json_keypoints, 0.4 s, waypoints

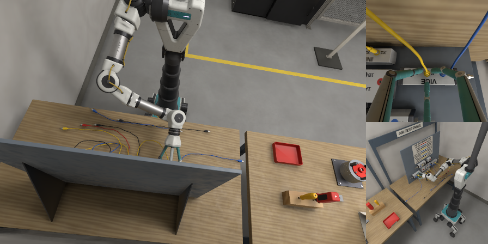R 691 67 923, 89 1 -46, 22 87 44, 34, tips 0 -20 200, 16 10 199, -27 15 200. Base. Camera 911 23 1964, -45 7 -89, -10 99 13
{"arm": {"points": [584.1, 65.5, 978.1, 684.8, 43.5, 911.0, 696.5, 90.1, 934.6], "thumb": [0.0, -19.9, 200.1], "index": [16.2, 9.5, 199.5], "middle": [-26.7, 15.4, 200.1]}, "base": [0.0, 0.0, 0.000]}

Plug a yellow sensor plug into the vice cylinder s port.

{"arm": {"points": [558.3, 64.0, 944.0, 672.1, 44.8, 903.4, 677.4, 85.7, 926.2], "thumb": [0.0, -18.9, 199.1], "index": [17.2, 9.5, 199.5], "middle": [-16.7, 9.4, 199.2]}}
